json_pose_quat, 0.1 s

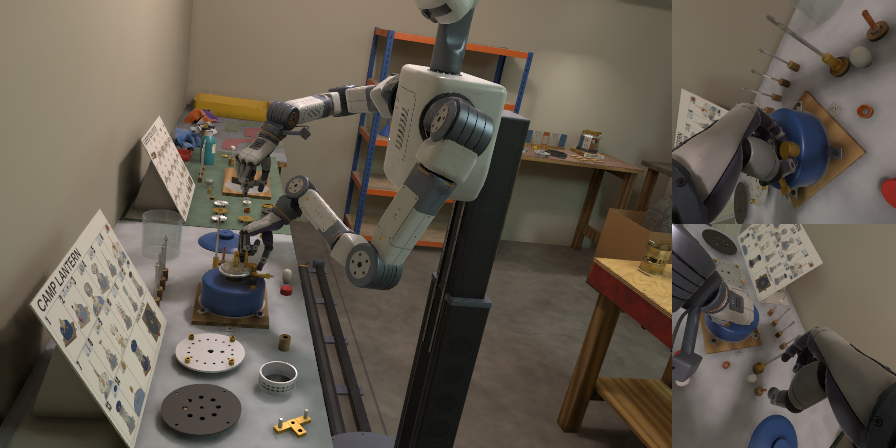R 443 -217 1063, 0 0 -100, 71 70 0, 27, tips 15 18 124, 15 77 126, 6 44 74, -10 40 66, -22 39 60. L 433 -41 919, 4 37 -93, -99 12 1, 11, tips 15 -28 124, 15 -64 125, 6 -44 73, -10 -40 65, -21 -39 59. Base. Camera 513 1325 1538, -19 -92 -33, -98 14 15
{"right": {"position": [0.443, -0.217, 1.063], "rotation": [0.000, -0.386, -0.923, -0.001], "gripper": 0.027, "thumb": [0.015, 0.018, 0.124], "index": [0.015, 0.077, 0.126], "middle": [0.006, 0.044, 0.074], "ring": [-0.010, 0.040, 0.066], "little": [-0.022, 0.039, 0.060]}, "left": {"position": [0.433, -0.041, 0.919], "rotation": [0.138, -0.651, 0.736, 0.128], "gripper": 0.011, "thumb": [0.015, -0.028, 0.124], "index": [0.015, -0.064, 0.125], "middle": [0.006, -0.044, 0.073], "ring": [-0.010, -0.040, 0.065], "little": [-0.021, -0.039, 0.059]}, "base": [0.000, 0.000, 0.000]}

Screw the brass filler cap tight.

{"right": {"gripper": 0.028, "index": [0.015, 0.077, 0.125], "little": [-0.021, 0.039, 0.060]}, "left": {"rotation": [0.138, -0.648, 0.738, 0.128], "gripper": 0.000, "thumb": [0.017, -0.047, 0.118], "index": [0.019, -0.045, 0.118], "middle": [0.006, -0.044, 0.070], "ring": [-0.010, -0.040, 0.062], "little": [-0.020, -0.039, 0.056]}}
